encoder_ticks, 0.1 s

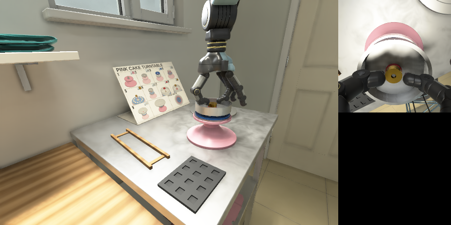R joints -24 39 -30 117 36 32 85, 635 -2 138, 0 0 -100, -44 -90 0, 28, tips 0 -27 158, 30 104 171, 0 24 160, -30 104 172. Torso joints 634. Base. Camera 311 463 315, 73 -58 -35, -63 -77 -4
1774,2497,1708,3383,2462,2416,3010,28,0,-27,158,30,104,171,0,24,160,-30,104,172,634,0,0,2048

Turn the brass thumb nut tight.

1831,2480,1777,3380,2382,2396,2792,29,0,-27,158,30,119,162,0,24,160,-30,119,161,634,0,0,2048
